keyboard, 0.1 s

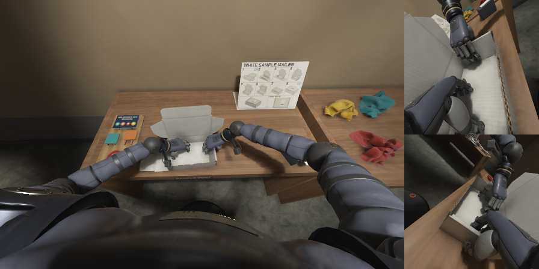R 57 694 333, -1 100 0, -100 -1 -9, 21, tips 16 31 123, 21 66 125, 4 68 124, -13 67 122, -28 66 109. L -119 705 324, 1 100 1, -83 1 -56, 72, tips 15 -2 124, 21 -88 125, 4 -89 125, -12 -92 121, -27 -93 108. Base. Head 8 57. Camera 721, 0 84 54, 100 0 0

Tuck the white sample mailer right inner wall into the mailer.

R> x16 middle 0 -1 0 L> z5 thumb 0 -1 1
